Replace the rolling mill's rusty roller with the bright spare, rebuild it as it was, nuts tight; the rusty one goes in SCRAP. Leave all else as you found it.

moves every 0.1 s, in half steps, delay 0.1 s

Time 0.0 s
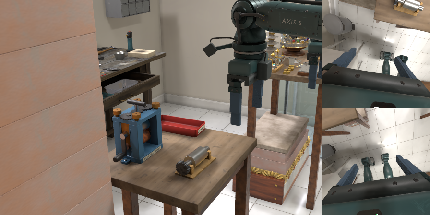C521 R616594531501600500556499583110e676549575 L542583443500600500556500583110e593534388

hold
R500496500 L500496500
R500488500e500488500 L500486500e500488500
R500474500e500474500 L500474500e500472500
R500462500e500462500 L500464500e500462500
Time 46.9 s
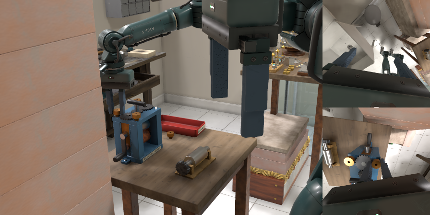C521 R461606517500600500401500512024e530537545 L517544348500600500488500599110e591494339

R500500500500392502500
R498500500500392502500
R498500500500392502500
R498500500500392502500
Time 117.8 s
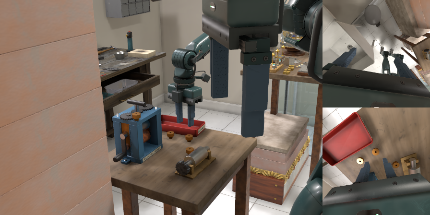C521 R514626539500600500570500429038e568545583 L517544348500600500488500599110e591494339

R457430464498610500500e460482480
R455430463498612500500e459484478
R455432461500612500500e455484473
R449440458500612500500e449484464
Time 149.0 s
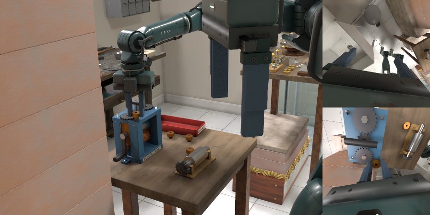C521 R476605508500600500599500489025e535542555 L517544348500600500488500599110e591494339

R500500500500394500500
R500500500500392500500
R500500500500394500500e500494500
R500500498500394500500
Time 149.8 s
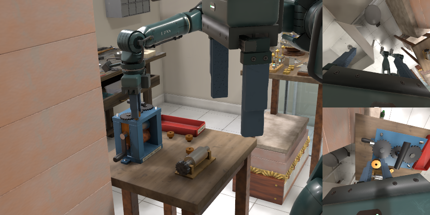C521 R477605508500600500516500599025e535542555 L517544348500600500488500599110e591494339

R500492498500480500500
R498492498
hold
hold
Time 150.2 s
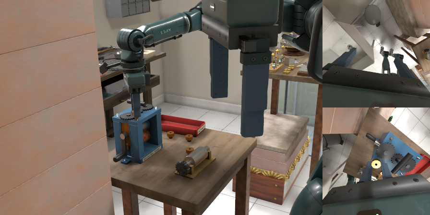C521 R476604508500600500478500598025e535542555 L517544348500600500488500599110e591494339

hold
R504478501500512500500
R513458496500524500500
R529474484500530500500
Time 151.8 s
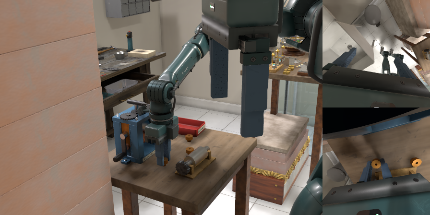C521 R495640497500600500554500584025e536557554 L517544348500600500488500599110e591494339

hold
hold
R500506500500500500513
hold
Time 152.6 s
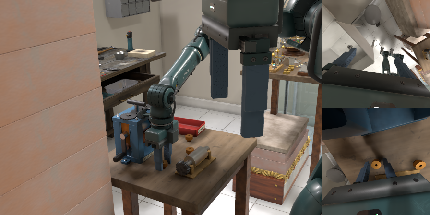C521 R495642497500600500554500584038e536558553 L517544348500600500488500599110e591494339

R500478502
hold
hold
hold
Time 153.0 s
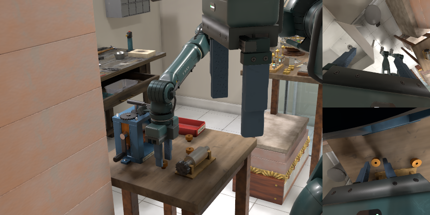C521 R495639497500600500554500584038e536556554 L517544348500600500488500599110e591494339

R500498498
R500494498500500500540
R498470500500500500540
R497440504500504500540
R495418507500518500540e504460517
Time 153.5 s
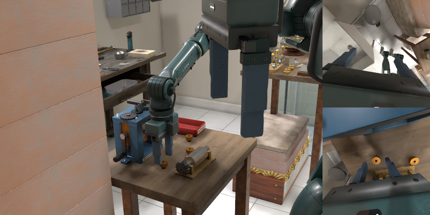C521 R495634497500600500554500584056e537555555 L517544348500600500488500599110e591494339

R492406511500536500540e504452517
R490404517500558498540
R485404520500576498532
R480408525500584500500
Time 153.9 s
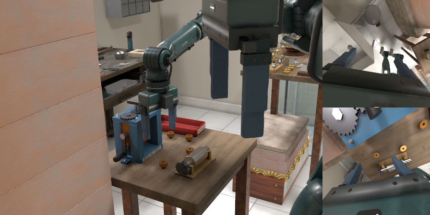C521 R493614500500600500580500561092e538546559 L517544347500600500488500599110e591494339

R477414533500586500500
R467424546498584500500
R458436557498584500500
R452450566500584500500
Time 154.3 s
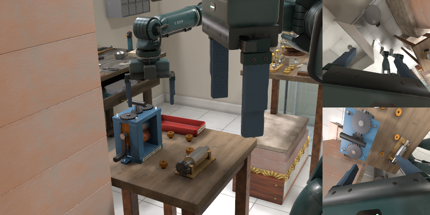C521 R488597507500600500600500508110e540539562 L517544347500600500488500599110e591494340

R450466568500580500500
R460504555500558500500
R472544538502534500500
R485574520502516500500e496520497
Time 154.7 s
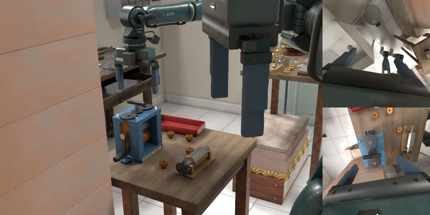C521 R477592522500600500587500450110e541537563 L517544348500600500488500599110e591494340

R495586505
R500574502
R500556500
R500530498
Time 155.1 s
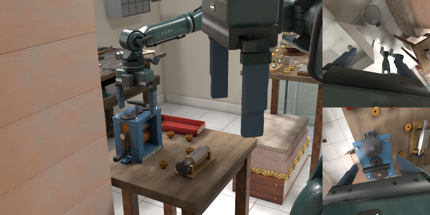C521 R476607524500600500584500446110e540543562 L517544348500600500488500599110e591494339

hold
R500500500
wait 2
R500500500500500500460
R500500500500500500460
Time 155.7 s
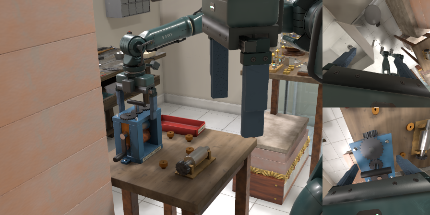C521 R476611523500600500584500446110e540544562 L517544348500600500488500599110e591494339

R500500500500500500460
R500500500500500500460
R500500500500500500490
R500500500500500500490
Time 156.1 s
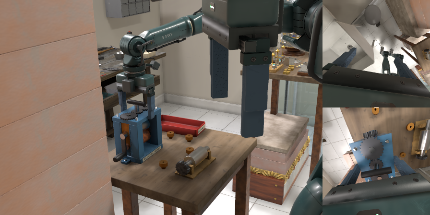C521 R476611523500600500584500446094e540544562 L517544348500600500488500599110e591494339

R500484500500500500490
R500460500
R506426499
R518402501
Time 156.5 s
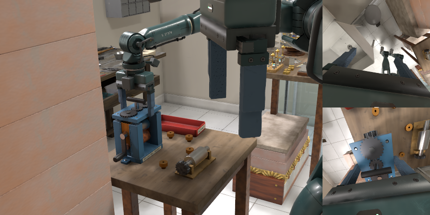C521 R476607524500600500584500446094e540544562 L517544348501600500488500599110e591494339

R544406504
R572434506
R589472511
R597500512
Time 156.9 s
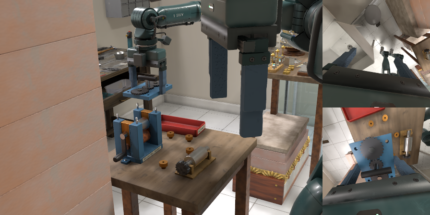C521 R488592525500600500584501446094e547538569 L517544348500600500488500599110e591494339

R598518510
R594530509
R590540509
R586548508
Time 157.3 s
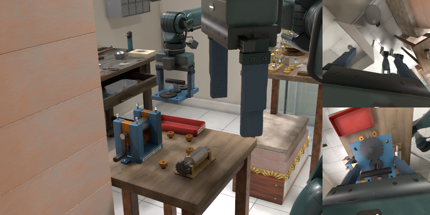C521 R509598527499600500584501446094e561540579 L517544348500600500488500599110e591494339

R581552510
R577556509
R574560508
R570564508
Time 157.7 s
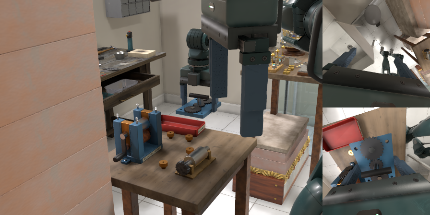C521 R527612530499600500584500446094e574542585 L517544348500600500488500599110e591494339

R564572507
R552576505
R540580506
R526576504
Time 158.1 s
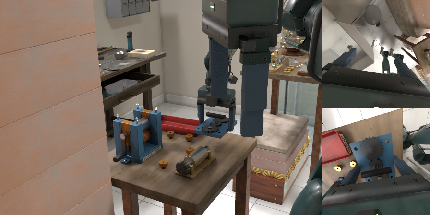C521 R539630531500600500584500446094e581544587 L517544348500600500488500599110e591494339

R514560502e471514488
R504538499e479506493
R498516498
R502502500
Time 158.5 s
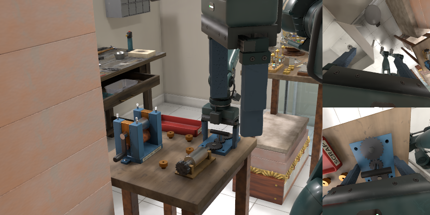C521 R542643531500600499584500446094e576547585 L517544348500600500488500599110e591494339

hold
hold
R502500500
R502506500502500500516
hold
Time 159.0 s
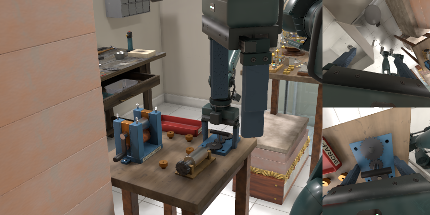C521 R542643531500600499584500446094e576547585 L517544348500600500488500599110e591494339

R502506500
hold
hold
hold
R504490499
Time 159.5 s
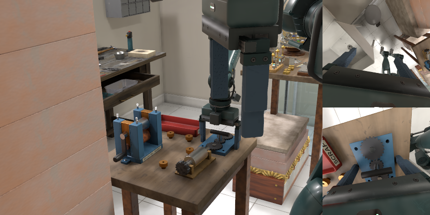C521 R541643531500600500584500446109e575548585 L517544348500600500488500599110e591494339

R504462499500500500500
R500440500
R500436502
R500452502
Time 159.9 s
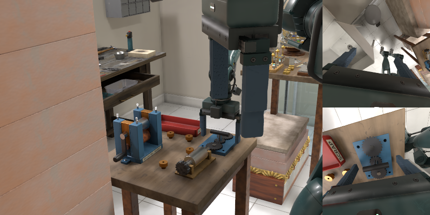C521 R542638531500600500584500447110e579545586 L517544348500600500488500599110e591494339

R500478500
hold
hold
hold
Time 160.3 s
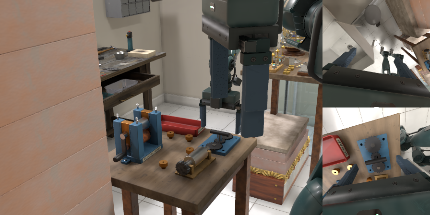C521 R542630531500600500584500447110e582544587 L517544348500600500488500599110e591494339

hold
R476486501500522500460
R447470503500544500460
R429460504500556500460
R421454505500564500460
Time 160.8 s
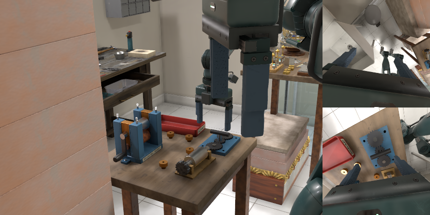C521 R534625532500600500571500429093e580544587 L517544348500600500488500599110e591494339

R419450503498568500460
R415448504500568500460
R415450504500568500468e450490481
R417452504500568500500e451488479
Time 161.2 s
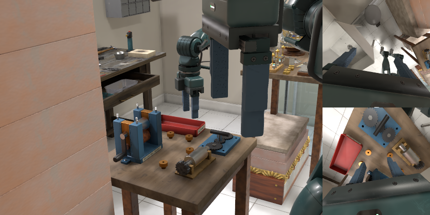C521 R516614533500600500526500403057e571544584 L517544348500600500488500599110e591494339

R417456504500568500500e449492475
R415460504500568502500e446492470
R410470505500566502500
R414486506500562500500
